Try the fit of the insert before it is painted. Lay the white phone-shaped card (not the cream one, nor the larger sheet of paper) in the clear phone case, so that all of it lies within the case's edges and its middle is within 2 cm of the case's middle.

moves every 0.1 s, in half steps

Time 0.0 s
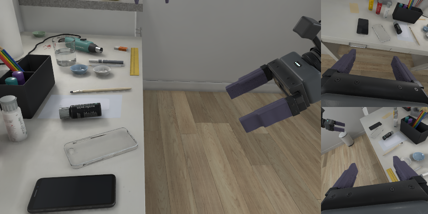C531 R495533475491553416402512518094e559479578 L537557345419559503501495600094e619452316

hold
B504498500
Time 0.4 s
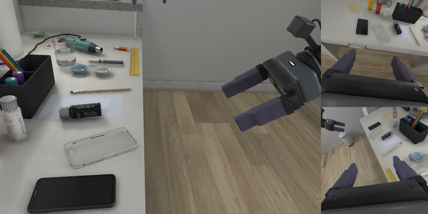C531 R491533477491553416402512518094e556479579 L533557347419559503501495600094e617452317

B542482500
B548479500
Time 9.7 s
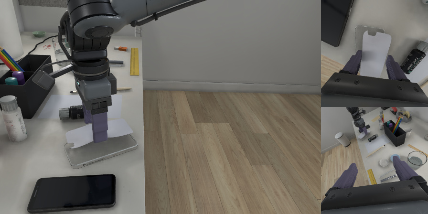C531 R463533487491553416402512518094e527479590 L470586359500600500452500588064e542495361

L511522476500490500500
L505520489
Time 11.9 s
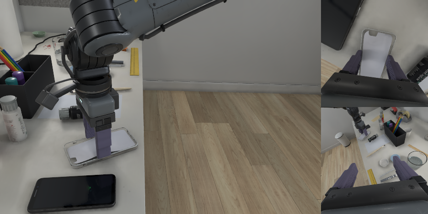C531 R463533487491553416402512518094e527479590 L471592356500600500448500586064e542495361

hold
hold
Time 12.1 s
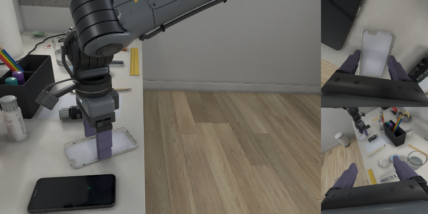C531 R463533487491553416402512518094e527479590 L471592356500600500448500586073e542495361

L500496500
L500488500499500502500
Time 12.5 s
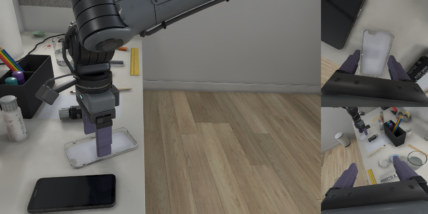C531 R463533487491553416402512518094e527479590 L471589356498600498448500586073e545495360

L503462499488500521500
L505456503485500526509
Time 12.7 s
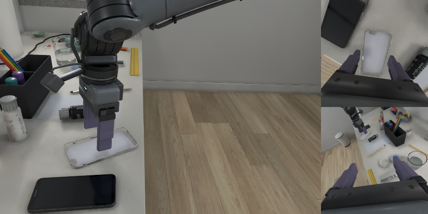C531 R463533487491553416402512518094e527479590 L471585356490599494448500586073e552495357

L510454507484500528500e585492471
L513454509483500529514e584484470
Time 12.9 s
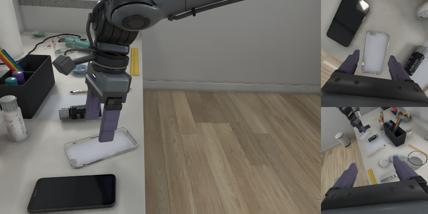C531 R463533487491553416402512518094e527479590 L472580356480597487448500586082e561495353

L518458512483500529500
L521462515484500528505
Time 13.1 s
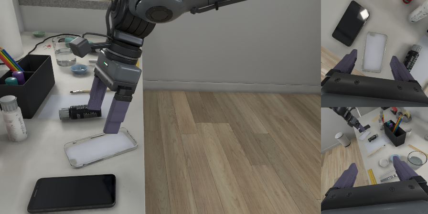C531 R463533487491553416402512518094e527479590 L474575357469593481448501585087e570492349

L519468515484500528500
L515474513485500529500
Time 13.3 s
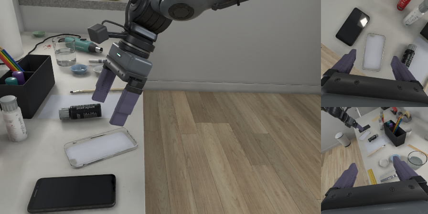C531 R463533487491553416402512518094e527479590 L477571359460588475448501585092e576487345

L515480510488500525500
L513486506489500519500
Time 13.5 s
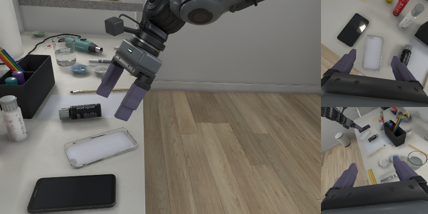C531 R463533487491553416402512518094e527479590 L478569360453584472448500586092e578483341

L506492502492500512500
L500496500
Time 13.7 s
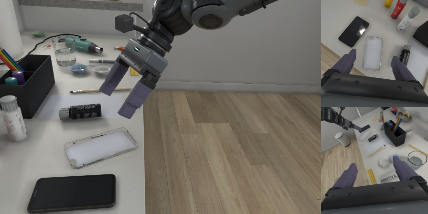C531 R463533487491553416402512518094e527479590 L480568361448580469448500586092e578481340

hold
hold
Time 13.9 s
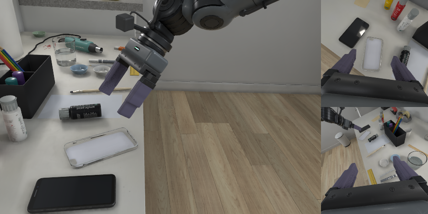C531 R463533487491553416402512518094e527479590 L479568361447579468448500586092e578481340

hold
hold
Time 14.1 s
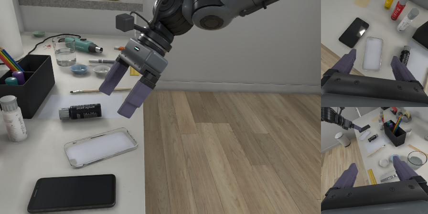C531 R463533487491553416402512518094e527479590 L479568361447579468448500586092e578481340

hold
hold
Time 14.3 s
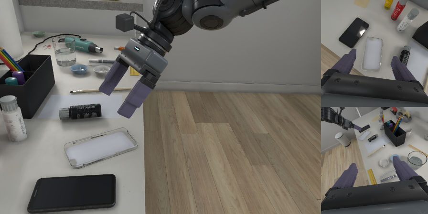C531 R463533487491553416402512518094e527479590 L479568361447579468448500586092e578481340

hold
hold
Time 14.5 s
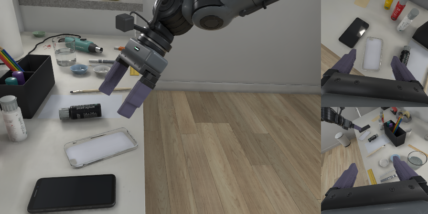C531 R463533487491553416402512518094e527479590 L479568361447579468448500586092e578481340

done
